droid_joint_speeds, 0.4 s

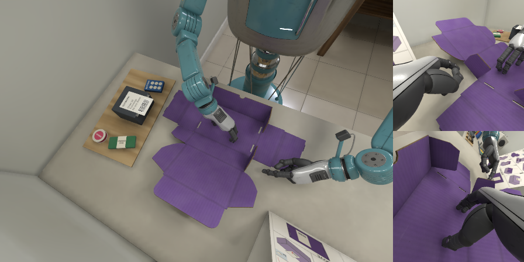R joints 47 11 -47 73 57 -66 -40, 512 -4 17, 1 0 -100, 25 97 1, 71, tips 14 5 124, 21 89 126, 4 93 125. L joints 44 39 -38 67 98 -56 -16, 546 217 50, -25 -59 -77, -92 39 -1, 0, tips 32 -78 95, 29 -110 122, 6 -40 64. Torso joints 302. Base. Camera 753 84 657, -28 -26 -93, -48 87 -10

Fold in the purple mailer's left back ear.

[0.00, 0.00, 0.00, 0.00, 0.00, 0.00, 0.00, 0.20, 0.000, 0.000, 0.000, 0.000, 0.000, 0.000, 0.000, 0.000, 0.000, 0.34, -0.51, 0.21, -1.21, 0.28, -0.14, -0.42, 1.00, 0.000, 0.000, 0.000, 0.000, 0.000, 0.000, 0.000, 0.000, 0.000, 0.000, 0.000, 0.000, 0.000]
